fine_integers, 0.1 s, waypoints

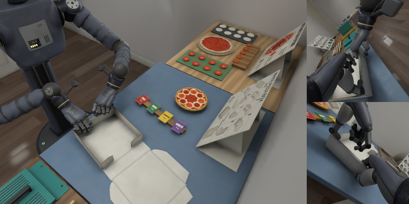R 503 -75 19, 20 3 -98, 97 13 20, 2, tips 17 47 120, 19 66 125, 4 63 125, -12 60 122, -27 61 109. L 526 16 65, 2 -13 -99, -12 98 -13, 32, tips 15 -14 108, 16 -78 107, 6 -43 75, -10 -40 66, -22 -39 60. Base. Camera 1119 -332 821, -44 54 -72, 75 66 3
50270,-7524,1910,19740,22617,2401,175,1707,4743,11997,1853,6552,12542,427,6283,12469,-1163,5998,12186,-2724,6126,10929,52641,1643,6519,-1872,31195,-2032,3175,1467,-1378,10784,1606,-7776,10723,579,-4332,7465,-1000,-4025,6595,-2166,-3867,5978,0,0,0

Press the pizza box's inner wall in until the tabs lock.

49811,-7678,1894,19780,22590,2370,19,2085,7426,10349,1945,4295,11712,478,5239,12011,-1123,5584,12042,-2720,6120,10930,52740,2468,8207,-2349,31100,-2216,3257,1467,-1378,10684,1601,-7721,10717,577,-4333,7474,-958,-4031,6601,-2098,-3948,5899,-13,0,0
